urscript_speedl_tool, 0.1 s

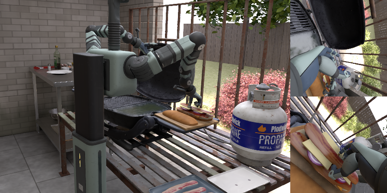R 307 452 1591, 0 100 0, 81 0 58, 29, tips 13 11 91, 13 67 91, 5 36 62, -8 34 55. L 74 114 1812, 99 -1 -10, -8 -77 -64, 39, tips 12 -4 104, 13 -74 105, 6 -37 62, -8 -34 55. Base. Camera 772, 1 24 97, 100 -2 0

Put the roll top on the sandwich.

speedl(in_tool([0.006, -0.021, -0.099, 0.00, 0.00, 0.00]), a=5) # right
rq_move(163) # right
set_thumb([0.000, 0.000, 0.000]) # right
set_index([0.000, 0.000, 0.000]) # right
set_middle([0.000, 0.000, 0.000]) # right
set_ring([0.000, 0.000, 0.000]) # right
speedl(in_tool([0.001, -0.002, 0.003, 0.00, 0.00, 0.00]), a=5) # left
rq_move(131) # left
set_thumb([0.000, 0.000, 0.000]) # left
set_index([0.000, 0.000, 0.000]) # left
set_middle([0.000, 0.000, 0.000]) # left
set_ring([0.000, 0.000, 0.000]) # left
set_base([0.000, 0.000, 0.00])
